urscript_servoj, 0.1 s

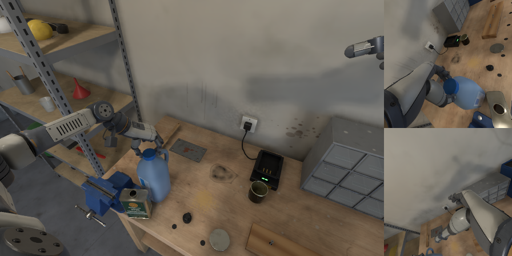R joints 97 44 -48 116 -110 89 -58, 462 -60 671, 37 78 -50, 86 -49 -14, 96, tips 15 -12 123, 21 106 124, 4 106 125, -13 107 122, -28 104 102. L joints 22 75 -32 84 106 -54 -53, 428 375 254, 0 0 -100, -74 67 0, 37, tips 15 -19 124, 24 -72 125, 6 -71 125, -10 -43 56, -22 -42 51. Torso joints 843. Camera 113 38 762, 66 35 -67, 47 -89 0
servoj([1.6985, 0.7658, -0.8358, 2.0199, -1.9243, 1.5555, -1.0203]) # right
rq_move(0) # right
set_thumb([0.015, -0.012, 0.123]) # right
set_index([0.021, 0.106, 0.124]) # right
set_middle([0.004, 0.106, 0.125]) # right
set_ring([-0.013, 0.107, 0.122]) # right
set_little([-0.028, 0.104, 0.102]) # right
servoj([0.3897, 1.3136, -0.5527, 1.4575, 1.8580, -0.9433, -0.9174]) # left
rq_move(156) # left
set_thumb([0.015, -0.019, 0.124]) # left
set_index([0.024, -0.072, 0.125]) # left
set_middle([0.006, -0.071, 0.125]) # left
set_ring([-0.010, -0.043, 0.056]) # left
set_little([-0.022, -0.042, 0.051]) # left
set_torso([0.843])

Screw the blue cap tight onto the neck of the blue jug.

servoj([1.6994, 0.7618, -0.8381, 2.0149, -1.9262, 1.5550, -1.0220]) # right
servoj([0.5105, 1.1914, -0.5593, 1.2873, 1.8531, -1.1877, -1.1969]) # left
rq_move(195) # left
set_thumb([0.017, -0.051, 0.114]) # left
set_index([0.022, -0.055, 0.121]) # left
set_middle([0.006, -0.056, 0.121]) # left
